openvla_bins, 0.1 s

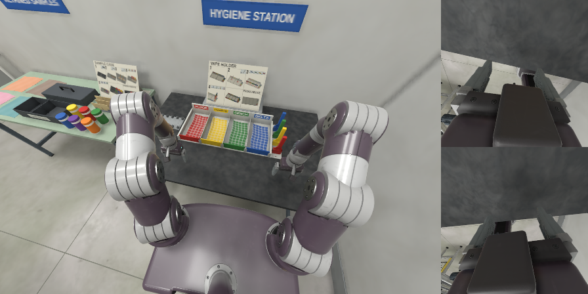R 331 140 770, 0 58 81, 99 13 -9, 93. L -244 62 824, 0 58 82, 99 13 -10, 93. Base. Camera 865, 0 -58 -82

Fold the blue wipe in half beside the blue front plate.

done
